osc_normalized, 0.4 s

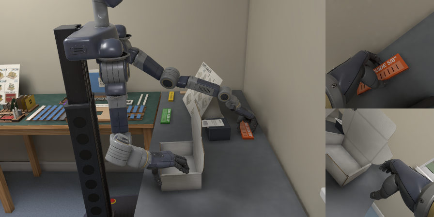R 260 -454 136, 32 11 -94, 89 29 34, 83, tips 15 -2 124, 21 96 125, 4 96 125, -12 96 122, -27 93 108. L 720 36 15, 3 -1 -100, -98 17 -3, 50, tips 15 -10 124, 23 -75 126, 6 -75 125, -10 -40 61, -21 -40 55. Base. Camera 190 -1266 749, 6 91 -40, 100 -9 -5

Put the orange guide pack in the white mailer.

[0.000, 0.000, 0.000, 0.000, 0.000, 0.000, -0.74, 0.000, 0.000, 0.000, 0.000, 0.000, 0.000, 0.000, 0.000, 0.000, 0.000, 0.000, 0.000, 0.000, 0.000, 0.000, -0.007, -0.035, 0.172, 0.000, 0.000, 0.000, 0.26, 0.000, 0.000, 0.000, 0.000, 0.000, 0.000, 0.000, 0.000, 0.000, 0.000, -0.006, -0.014, -0.003, -0.005, -0.015, 0.000, 0.000, 0.000]
